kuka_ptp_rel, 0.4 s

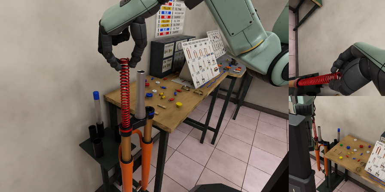R joints -35 7 128 -18 -97 -11, 509 215 507, 17 -30 -94, 86 51 -1, 18, tips 19 35 149, 31 71 150, 8 74 150, -13 52 67. Torso joints 820. Base. Camera 300 551 622, 35 -80 -48, -91 -42 3

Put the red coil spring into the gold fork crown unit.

PTP_REL {A1 1.31, A2 -0.42, A3 -0.85, A4 1.71, A5 1.11, A6 0.18}
GRIP(3.6)
